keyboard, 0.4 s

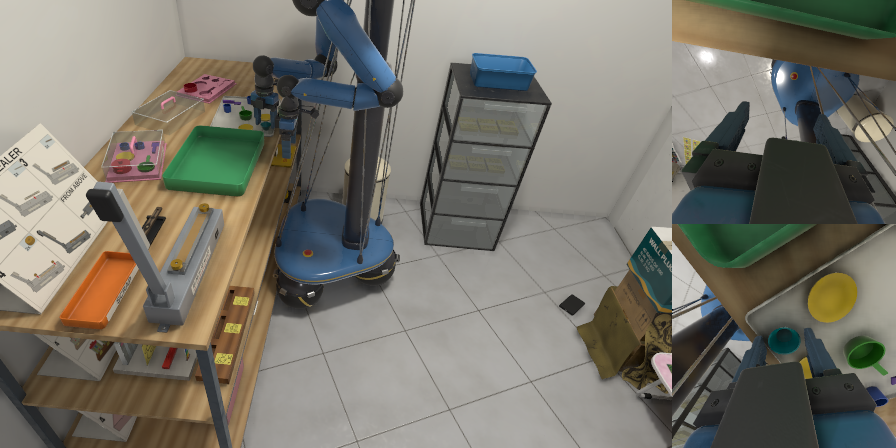R -227 857 1607, 0 100 0, -94 0 34, 56. L -120 838 1400, 0 100 0, 10 0 100, 94. Base. Camera 890, 4 65 76, 100 -6 0

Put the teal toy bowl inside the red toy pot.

R> f1 x17
